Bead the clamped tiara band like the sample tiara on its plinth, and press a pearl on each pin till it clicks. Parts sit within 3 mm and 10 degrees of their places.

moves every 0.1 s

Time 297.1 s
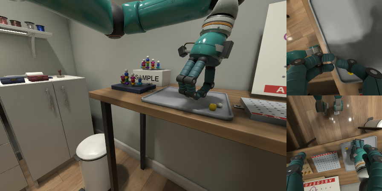C516 R542471286500600500429500571126t500425646i512574647m488574647e595428235 L531525316477597493583523551002t500512629i512493631m488493630e476471351

L472478532
L466481538500501500500
L464483540
L464484541
L463485541
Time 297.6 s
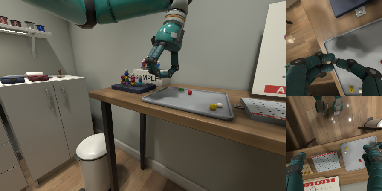C516 R542471286500600500429500571126t500425646i512574647m488574647e595428235 L511514339477597493583523550002t500512629i512493630m488492630e452463352

L463486541500501501500e461483492
L463487542
L463488542
L463490541500501500500
L463490541
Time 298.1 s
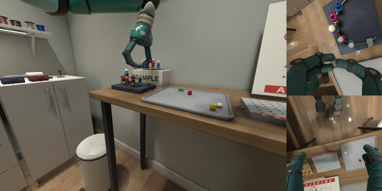C516 R542471286500600500429500571126t500425646i512574647m488574647e595428235 L491507362477597492584524549002t500512629i512493630m488492630e433456347

L465492540501501500500
L468495537
L475500528
L482503519
L491503510
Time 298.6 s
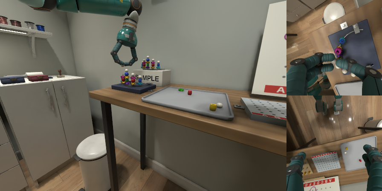C516 R542471286500600500429500571126t500425646i512574647m488574647e595428235 L477506378477597493584523549002t500512629i512493630m488492630e426454343

hold
hold
hold
L500500500
L500501500
L500508501498501496500
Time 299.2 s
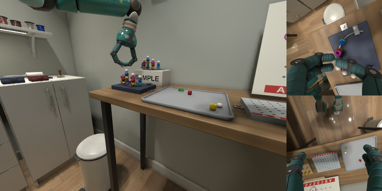C516 R542471286500600500429500571126t500425646i512574647m488574647e595428235 L477506378477597493584523549002t500512629i512493630m488492630e426454343

L500515501497501492500
L500516501498500493500
L500514500
L500511500
L500508500
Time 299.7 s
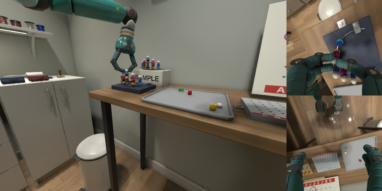C516 R542471286500600500429500571126t500425646i512574647m488574647e595428235 L477514378485598490586518547002t500512629i512493630m488492630e423454342

L500504500t500500499i500499500m500499500
Lt500503500i500495500m500495500
Lt500505500i500492500m500493500
L500500500i500492501m500493501
Li500495500
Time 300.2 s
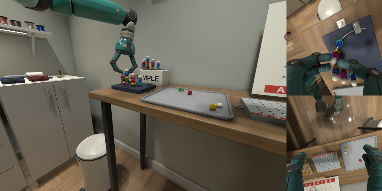C516 R542471286500600500429500571126t500425646i512574647m488574647e595428235 L477515378485598490586518547012t500516629i512486631m488486630e423455342

hold
hold
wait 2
L500500500502500496500
L500500500505500492500
L499500500507500490500
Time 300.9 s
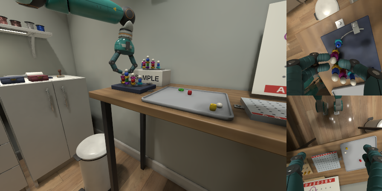C516 R542471286500600500429500571126t500425646i512574647m488574647e595428235 L477515378491599494587511548015t500517629i512484630m488484631e420453340

L499500499507500490500
L499500499504500494500
L500500500
hold
Lt500495500i500504500m500504500
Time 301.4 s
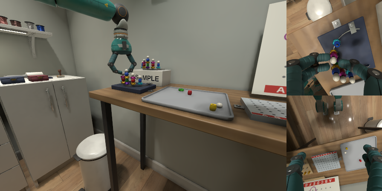C516 R542471286500600500429500571126t500425646i512574647m488574647e595428235 L477515378500600500588500548015t500517629i512484630m488484631e415449336

Lt500494500i500505500m500505500
Li500505500m500505500
Lt500497500i500505500m500505500
Lt500497500i500505500m500505500
Lt500502500i500499500m500505500
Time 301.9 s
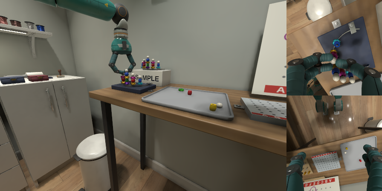C516 R542471286500600500429500571126t500425646i512574647m488574647e595428235 L477515378500600500588500548004t500511630i512490631m488490631e415449336

Lt500500499i500501499m500501499
Lt500498498i500502498m500502498
Li500503499
L500503500
L500505500
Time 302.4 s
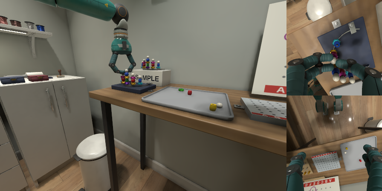C516 R542471286500600500429500571126t500425646i512574647m488574647e595428235 L477515378500600500588500548003t500511629i512490630m488492630e415449336

L500508500t500498500
L500511500
L500511500t500498500
L499512501
Lm500501502
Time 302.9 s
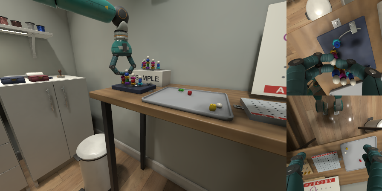C516 R542471286500600501429500571126t500425646i512574647m488574647e595428235 L477517378501600501588499548002t500511628i512491630m488492628e415450336

Lt500498500i500502500m500501502
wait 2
L499505501
L499500501
L500496501
L500494500
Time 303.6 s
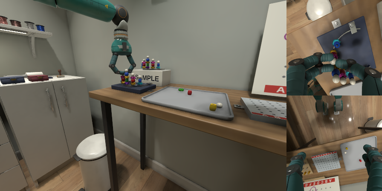C516 R542471286500600500429500571126t500425646i512574647m488574647e595428235 L477516378500600500588500548002t500511629i512491631m488492629e415449336

L500495500m500502499
Lt500497499i500503498m500502499
Li500503498
Lm500503499
hold
Lt500499499i500501499m500500499
Lt500503499i500496499m500495499
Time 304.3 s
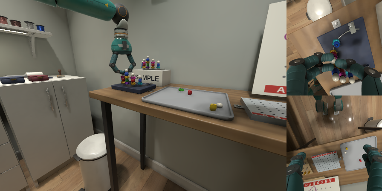C516 R542471286500600500429500571126t500425646i512574647m488574647e595428235 L477515378500600500588500548001t500510630i512491631m488492631e415449336

Lt500506500i500493499m500492499
L499498499t500506500i500493500m500492500
Li500493500m500492500
Li500494500m500494500
Li500498500m500498500
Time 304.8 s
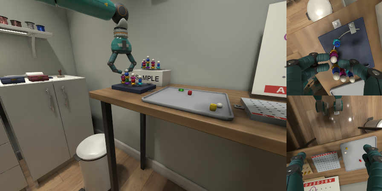C516 R542471286500600500429500571126t500425646i512574647m488574647e595428235 L477515378500600500588500548016t500516629i512483631m488483630e415449336

Li500501500m500501500
hold
hold
L505489496500507500500
L512479491500515500500
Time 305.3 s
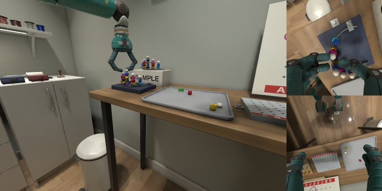C516 R542471286500600500429500571126t500425646i512574647m488574647e595428235 L479511377500600500591500542015t500517629i512484630m488484630e415449336

L525478480500525500500
L537483470500534500500
L544489464500539501500
L546495463500540501500e528510518
L547501462500541500500
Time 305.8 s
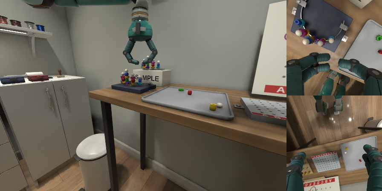C516 R542471286500600500429500571126t500425646i512574647m488574647e595428235 L500505359500600501597500475015t500517629i512484630m488484630e425453343

L547503462500541500500
L547506462499540500500
L547509462499540500500
L546511463500540500500
L546512463500540500500e554513507
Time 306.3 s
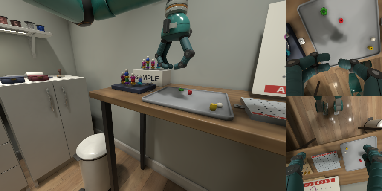C516 R542471286500600500429500571126t500425646i512574647m488574647e595428235 L523508341500600500558500418015t500517629i512484630m488484630e450462352

L546515463500540500500e554513503
L545517464500539500500e553515499
L541520467500538500500e550516495
L536522471500535499500
L526523479500527499500
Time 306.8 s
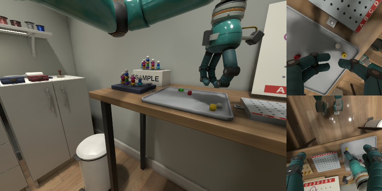C516 R542471286500600500429500571126t500425646i512574647m488574647e595428235 L548520320499600500483500402015t500517629i512484630m488484630e478470350

L516521487500519499500
L507512495500510499500
hold
L500500500
hold
L499501500
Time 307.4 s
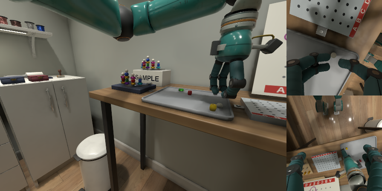C516 R542471286500600500429500571126t500425646i512574647m488574647e595428235 L551524318500600500470500405015t500517629i512484630m488484630e483473349

L499508500
L498515500
L499516500
L499514500
L500511500
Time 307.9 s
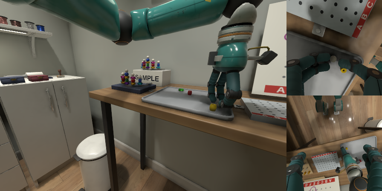C516 R542471286500600500429500571126t500425646i512574647m488574647e595428235 L550530318500600500470500404015t500517629i512484630m488484630e482477349

L500507500t500496500i500504500m500504500
L500504500t500495500i500505500m500505500
Li500505500m500505500
Lt500497500i500505500m500505500
Lt500502500i500500501m500505500
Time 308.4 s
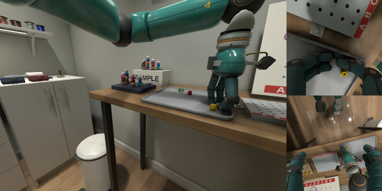C516 R542471286500600500429500571126t500425646i512574647m488574647e595428235 L550533318500600500470500404007t500512629i512489631m488489630e482478349

L500501500t500500499i500500499m500500499
L500499500500499501500i500500499
L499492500t500497499i500502499m500499500
L497482502500497500500i500502500
L489474510500490499500t500498500m500501500
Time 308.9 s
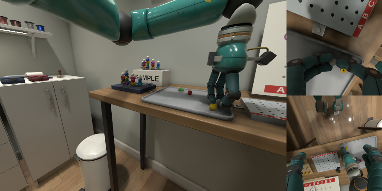C516 R542471286500600500429500571126t500425646i512574647m488574647e595428235 L550529318500600500473500404006t500512629i512489630m488489630e482476349

L479470519500482500500t500499500
L469472527500476500500m500502499
L462476533500472500500
L458481537499470500500
L457484538499470500500e448481499
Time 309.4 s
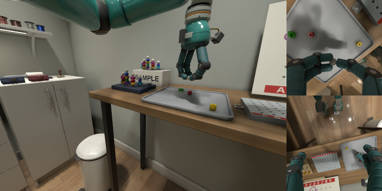C516 R542471286500600500429500571126t500425646i512574647m488574647e595428235 L532515334501600500519500402005t500512629i512490631m488490630e460467353

L457487538500470501500
L456490538500470501500
L457492538500470500500
L457492539500470500500
L456493539500470500500
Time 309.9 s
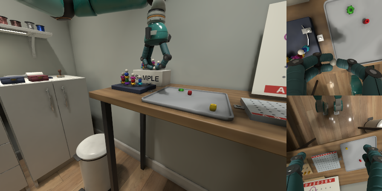C516 R542471286500600500429500571126t500425646i512574647m488574647e595428235 L508509355500600500570500428005t500512629i512490631m488490630e434458347

L456495539500469500500
L456497539500469500500
L456498539500470500500
L458500537500471500500
L462502534500472500500
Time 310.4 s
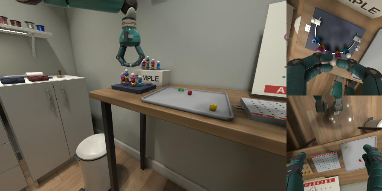C516 R542471286500600500429500571126t500425646i512574647m488574647e595428235 L484508376501600499598499479005t500512629i512490631m488490630e419451339

L470505526500477501500
L480507518501482501500
L490505509501490500500
hold
hold
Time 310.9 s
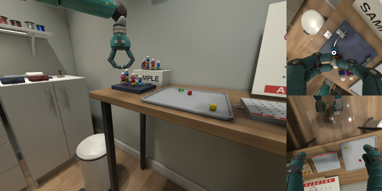C516 R542471286500600500429500571126t500425646i512574647m488574647e595428235 L475510385501600500600500506005t500512629i512490631m488490630e416450337

L501500500
L501501500
L501508501502500498500i500502499m500501501
L501516501503500496500
L500517500502500497500
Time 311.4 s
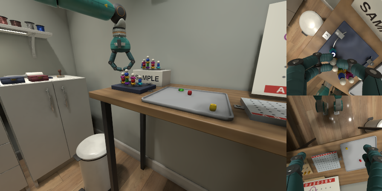C516 R542471286500600500429500571126t500425646i512574647m488574647e595428235 L475514385503600502600497506005t500512629i512490631m488490631e415450336

L500514500
L500511500
L500508500m500501499
L500504500i500501500
Lt500501500i500499500m500499500
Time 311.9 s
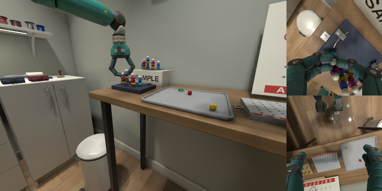C516 R542471286500600500429500571126t500425646i512574647m488574647e595428235 L475519385504600503600496506005t500512629i512490631m488490631e415450336

Lt500503500i500498500m500497500
Lt500504500i500496500m500496500
Lt500504500i500496500m500496500
Lt500502500
Li500498500m500497500
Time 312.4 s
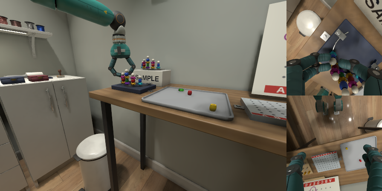C516 R542471286500600500429500571126t500425646i512574647m488574647e595428235 L475519385504600503600496506015t500517629i512485631m488485631e415450336

Lm500498500
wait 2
L500498500499500502500
L500496500497500504500t500495501i500504500m500505500
L500497501497500503500t500495501i500505500
Lt500495500i500505500m500506500
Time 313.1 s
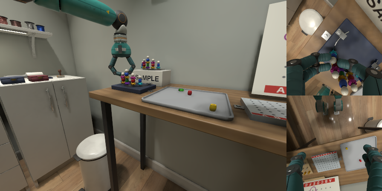C516 R542471286500600500429500571126t500425646i512574647m488574647e595428235 L475518385501600500600499506009t500513630i512487631m488487631e417452338

L500500500t500496500i500505500m500506500
Lt500496500i500505500m500506500
Lt500499500i500503500m500506500
Lt500499498i500502498m500501498
Lt500497497i500503497m500502497
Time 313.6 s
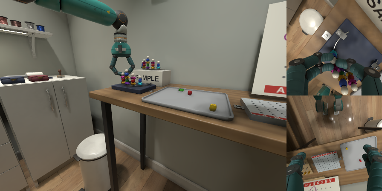C516 R542471286500600500429500571126t500425646i512574647m488574647e595428235 L475518385500600500600500506003t500511631i512491632m488492632e417452338

Lt500498498i500502498
L500503500m500501499
L500505500
L500508500
L500511500
